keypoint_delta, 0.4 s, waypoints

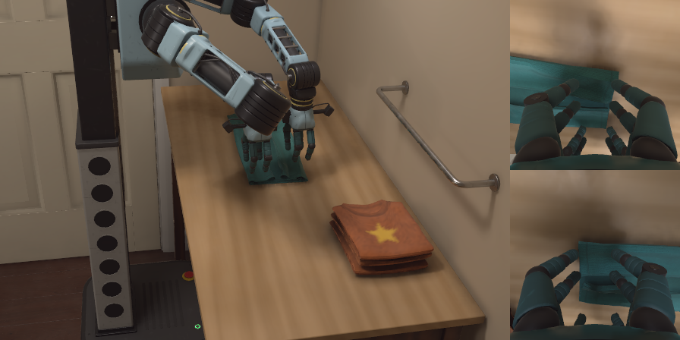R 31 897 1532, 0 100 0, -25 0 97, 43, tips 18 -30 131, 19 30 131, -19 30 131, -19 -30 131. L 145 879 1567, 0 100 0, 26 0 -96, 43, tips 19 30 131, 19 -30 131, -19 -30 131, -19 30 131. Base. Camera 1732, 2 52 86, 100 -3 0

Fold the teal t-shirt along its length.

R499519505495500493506501504i500501500m500500500r500500500 L498538488495500494507500506t500500500i500500500m500500500r500500500 B500500500
